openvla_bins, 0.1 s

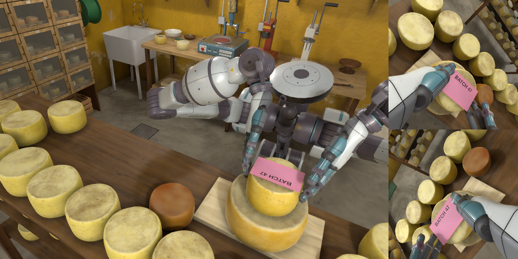R 244 51 689, 66 69 -28, -63 72 30, 35, tips 73 128 92, 39 177 119, 7 189 127. L 262 53 680, -83 1 56, 0 -100 1, 34, tips 72 -128 92, 38 -177 120, 7 -189 127. Camera 694, 4 -81 -58

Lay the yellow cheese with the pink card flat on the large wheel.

122 125 131 128 128 128 40 128 128 128 128 128 128 128 128 128 134 130 125 128 128 128 40 128 128 128 127 128 128 128 128 128
